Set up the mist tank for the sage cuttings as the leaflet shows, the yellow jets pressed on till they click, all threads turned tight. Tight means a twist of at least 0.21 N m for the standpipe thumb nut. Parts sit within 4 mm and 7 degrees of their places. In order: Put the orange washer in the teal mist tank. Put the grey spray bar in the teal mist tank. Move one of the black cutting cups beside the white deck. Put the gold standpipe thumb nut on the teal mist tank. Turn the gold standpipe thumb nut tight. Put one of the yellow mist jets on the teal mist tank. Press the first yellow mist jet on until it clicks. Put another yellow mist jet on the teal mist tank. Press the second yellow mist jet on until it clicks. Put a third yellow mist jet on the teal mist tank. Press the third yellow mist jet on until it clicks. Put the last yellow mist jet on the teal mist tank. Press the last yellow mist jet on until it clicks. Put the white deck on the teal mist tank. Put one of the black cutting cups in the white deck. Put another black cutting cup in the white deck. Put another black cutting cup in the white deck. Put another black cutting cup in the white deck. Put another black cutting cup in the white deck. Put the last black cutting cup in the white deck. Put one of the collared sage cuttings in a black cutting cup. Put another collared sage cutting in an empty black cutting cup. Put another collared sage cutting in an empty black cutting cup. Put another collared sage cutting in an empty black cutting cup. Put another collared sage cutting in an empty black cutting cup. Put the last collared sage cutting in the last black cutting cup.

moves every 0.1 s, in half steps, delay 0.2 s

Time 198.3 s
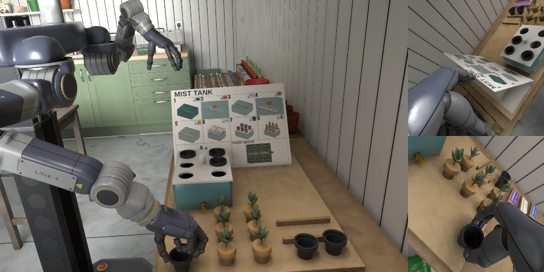C522 R481625396500600499597500526048t515516624i523578625m507579625r490540563l479539557e387540377 L460549558500600500409500541096t515512623i521394624m504394625r487393622l472396602e408537630

Rr500500497l500500498
R499494502t501511499l500500498
R497476503r500501497l500500498
R498454509500498500500
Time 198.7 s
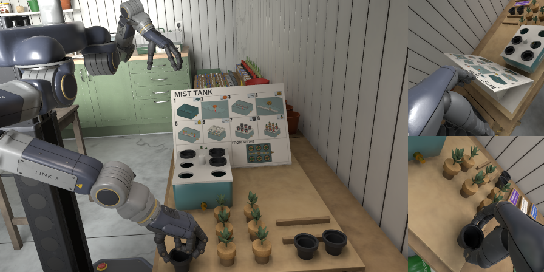C522 R481625396500600499597500526047t515516624i524577625m507578625r490540560l479540554e387540377 L460549558500600500409500541096t515512623i521394624m504394625r487393622l472396602e408537630

R497432529500496500500r500501498l500501498e497456503
R498420550500492500500e505440504
R500434574500486500500e514446501
R500456592500482500500r499501499l500501499e527460498
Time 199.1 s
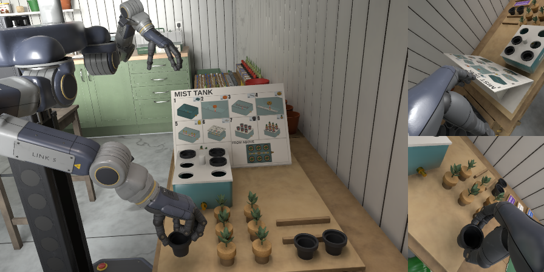C522 R481614400500600499596500528047t515516624i524577625m507578625r490541557l479541552e386534377 L460548558500600500409500541096t515512623i521394624m504394625r487393622l472396602e408537630

R499468600500482500500e540466499
R500474602502482501500e552468499
R500478602502480501500e562472499
R500478602501480498500e562484499
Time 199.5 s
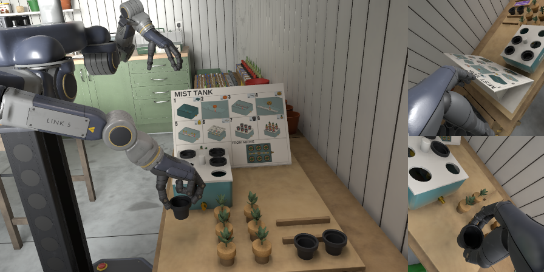C522 R481604420500600499592500540047t515516624i524577625m507578625r490542556l478542551e392523377 L460549558500600500409500541096t515512623i521394624m504394625r487393622l472396602e408537630

R499478604501482498500e561516495
R497476603500482500500e569524497
R498476601500482500500e585510506
R501478601500482500500e597498516
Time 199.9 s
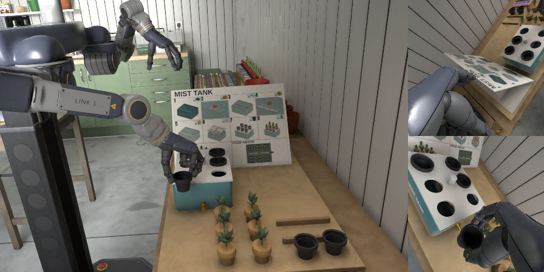C522 R481600440500600499586500552047t515516624i524577625m507578625r490542556l478542551e406521377 L460549558500600500409500541096t515512623i521394624m504394625r487393622l472396602e408537630

R500478602503482500500e596520518
R498480601503482500500e596536524
R499496591500484500500e597532532
R500512574500486500500e584524536
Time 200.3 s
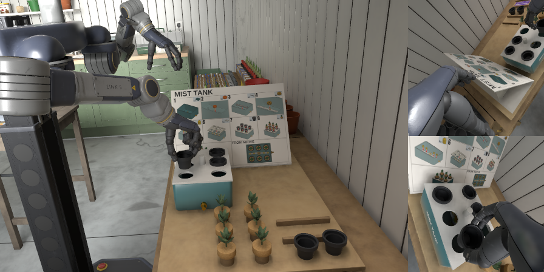C522 R481594466500600500576500565047t515516624i524577625m507578625r490542556l478542551e426523379 L461548558500600500409500541096t515512623i521394624m504394625r487393622l472396602e408537630

R498518544
R497516516501498498500
R497510500
hold
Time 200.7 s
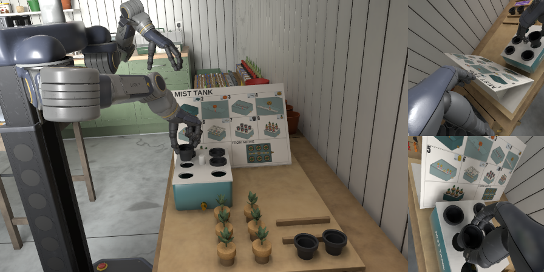C522 R482597480500600500571500571047t515516624i524577625m507578625r490542556l478542551e443529386 L461549558500600500409500541096t515512623i521394624m504394625r487393622l472396602e407537630

hold
hold
R503512497499498502500
R504528495
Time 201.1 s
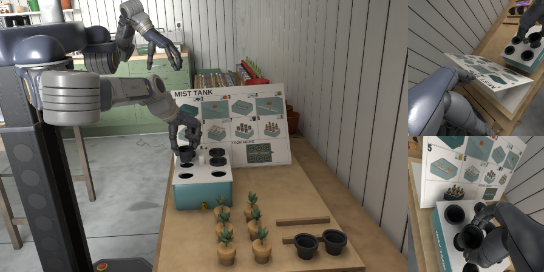C522 R481598479501600500571500571047t515516624i524577625m507578625r490542556l478542551e443531386 L460549558500600500409500540096t515512623i521394624m504394625r487393622l472396602e407537630

R500538497
R498540499
R498530499
R497518500t501508499i499496499m500496499r500501500
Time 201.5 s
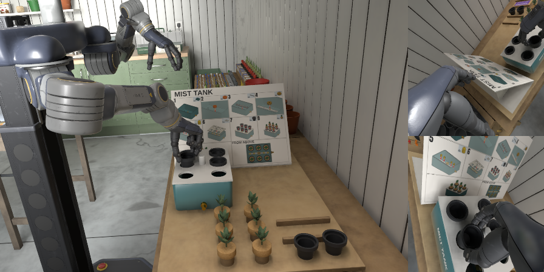C522 R482604479500600499570501571047t515516624i524577625m507578625r490542556l478542551e444534386 L460549558500600500409500541096t515512623i521394624m504394625r487393622l472396602e407537630

R497508500t500503500i500499500m500498500
R498504499t500499500i500501500m500501500r500499500
Rt500498500i500502500m500502500r500499500
Rt500497500i500504500m500504500
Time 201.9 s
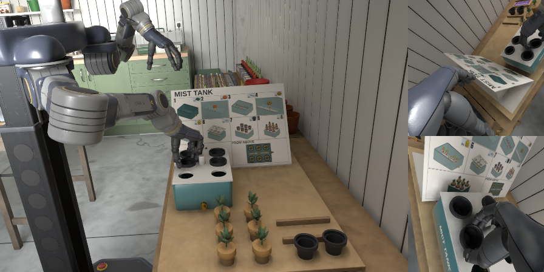C522 R482608479500600499570500571048t515515624i524578625m507578625r490543556l478542550e444539386 L460549558500600500409500541096t515512623i521394624m504394625r487393622l472396602e407537630

Rt500496500i500505500m500505500
Rt500495500i500506500m500505500r500499502l501498502
Ri500505500m500505500r500499506l501498505
R497496500t500498500r500499505
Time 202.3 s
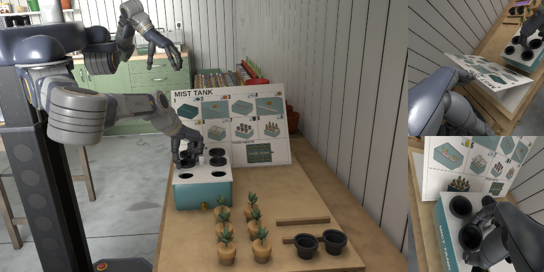C522 R482608479500600500570500571055t515512624i524581625m507582625r490541556l478542551e444539386 L460549558500600500409500541096t515512623i521394624m504394625r487393622l472396602e407537630

R497478500t501500500i500503501m499503501l500499503
R500454500t500498500r500500502l500500503e498458499
R505434494500502500500i500501500r500500502l500500503e491440498
R508428486500506500500m500499500r500500502e483442496
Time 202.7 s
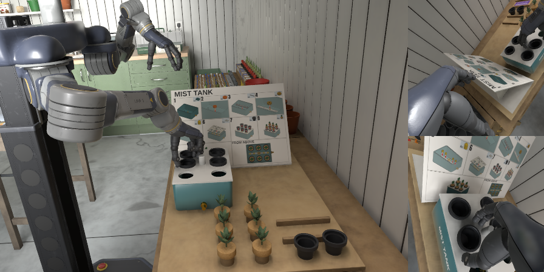C522 R482605479500600500570500571063t515509624i524586626m506587625r490540562l479539556e444538386 L461549558500600500409500541096t515512623i521394624m504394625r487393622l472396602e407537630

R526458467500518500500r500500502l500500502e478468492
R545492447500530500500r500500502e476494488
R557510435500536500500r500500502e477506484
R559514432500536500500l501500501e483510489
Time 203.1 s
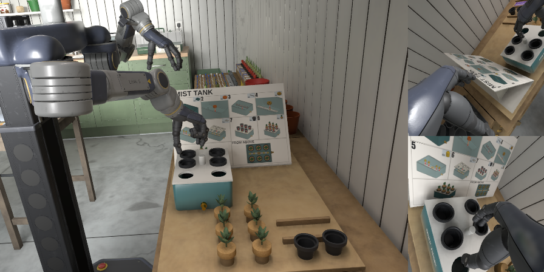C522 R487594474500600499577500564065t515507624i524587625m506586625r490540564l478539559e440527385 L460549558500600500409500540096t515512623i521394624m504394625r487393622l472396602e407537630

R558514434500536500500e489508494
R557512435500536500500
R557512435498536499500
R558512434498536499500
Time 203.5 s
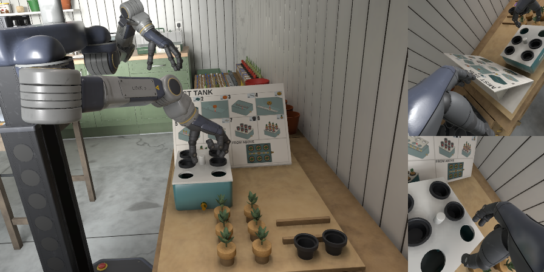C522 R500597459499600500591501540065t515507624i524587625m506586625r490540566l479539560e436528382 L460549558500600500409500541096t515512623i521394624m504394625r487393622l472396602e407537630

R558512434498536499500
R558512434498536499500e510508503
R555512434501536498500e513506506
R557512435501536498500
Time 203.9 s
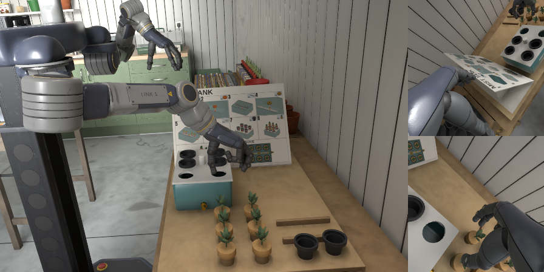C522 R513600445499600500599501514065t515507624i524587625m506586625r490540566l479539560e437532382 L460549558500600500409500540096t515512623i521394624m504394625r487393622l472396602e407537630

R557514435498536499500
R557514435498536499500
R557510435498536499500e529510518
R557510435498536499500e533508519
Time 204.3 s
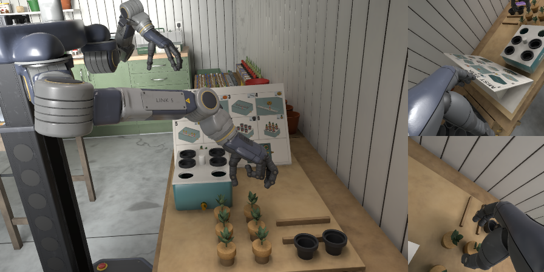C522 R527603430499600500599501486065t515507624i524587625m506586625r490540566l479539560e440534384 L460549558500600500409500541096t515512623i521394624m504394625r487393622l472396602e407537630

R558510434498536499500e537512524
R558512434498536499500e540514527
R556514437500536500500e543516532
R556512437500536497500
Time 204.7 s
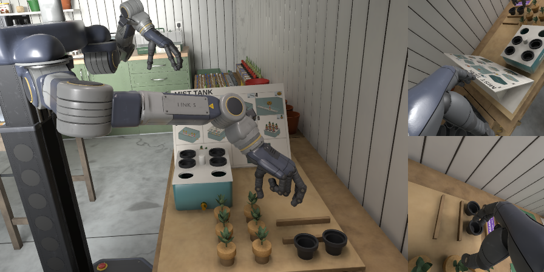C522 R540606415499600500591501459065t515507624i524587625m506586625r490540566l479539560e447536388 L460549558500600500409500541096t515512623i521394624m504394625r487393622l472396602e407537630

R544526448498530499500
R533536462498520499500
R516532480498510499500
R502522494
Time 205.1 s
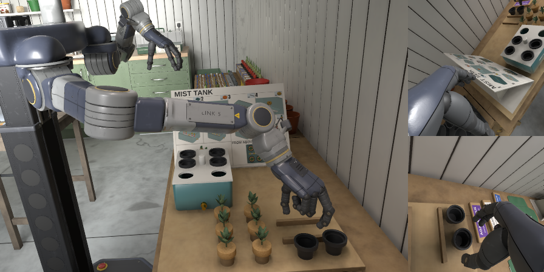C522 R551611403499600500579501438065t515507624i524587625m506586625r490540566l479539560e456541395 L461549558500600500409500540096t515512623i521394624m504394625r487393622l472396602e407537630

hold
hold
hold
hold
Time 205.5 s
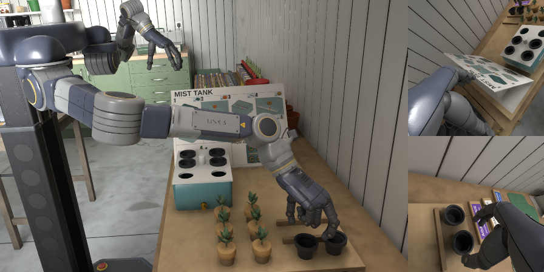C522 R553615401500600499577500436065t515507624i524587625m506586625r490540566l479539560e458545397 L460549558500600500409500541096t515512623i521394624m504394625r487393622l472396602e407537630

R496514499
R493530499501502498500
R493540499
R496540499t500504500i500495500m500496500e504518508
R497528500t500512500i500488500m500488500e508510509
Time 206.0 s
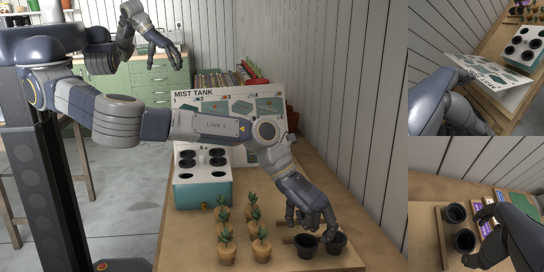C522 R552618401500600500577500436065t515507624i524587625m506586625r490540566l479539560e457546397 L460549558500600500409500541096t515512623i521394624m504394625r487393622l472396602e407537630

R499516502t500512500i500488500m500488500
Rt500502500i500499500m500499500
Rt501505499i499499500m500500499r500500498l500500498
Rt501510499i499497500m500497499r500500497
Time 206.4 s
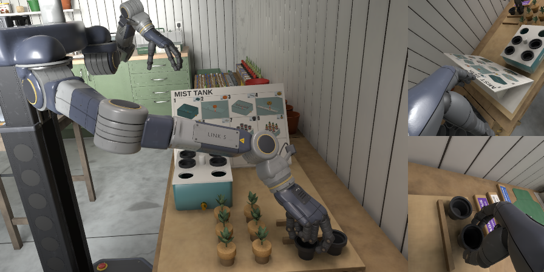C522 R552625401500600500576500436048t515515625i524577625m506577626r490540566l479539560e458549399 L460549558500600500409500541096t515512623i521394624m504394625r487393622l472396602e407537630

Rt501510499m500495499r500500497l501500497
Rt500511499i500493499m500493499r500500497
Ri500493499r500500497l501500498
Rt500511499m500493499r500500497l500500498
Rr500500497l500500498
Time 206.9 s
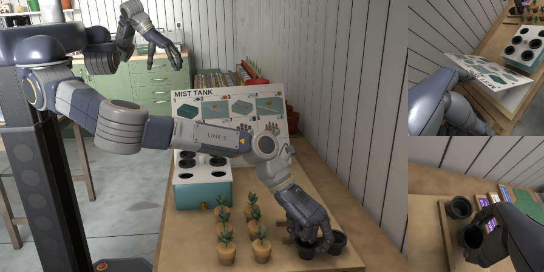C522 R552625401500600500577500436046t515516624i524577625m506577625r490540562l479539557e458549399 L460549558500600500409500541096t515512623i521394624m504394625r487393622l472396602e407537630

R497496500t501512498l500500498
R497478500r500501497l500501498
R496456502
R486432514
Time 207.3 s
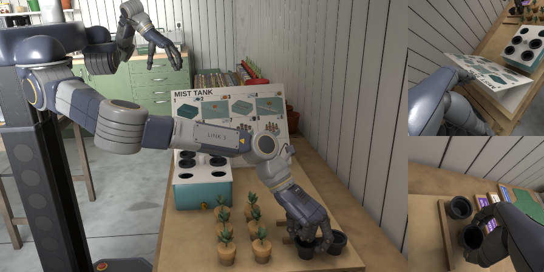C522 R552625401500600500576500436046t515516624i524577625m506577625r490540559l479540554e458549399 L460549558500600500409500541096t515512623i521394624m504394625r487393622l472396602e407537630

R476416530500498500500r500501499l500501498e487450482
R464422545500492500500e483448479
R453440562502486501500e478462480
R444460573502486501500r499501499e478470482
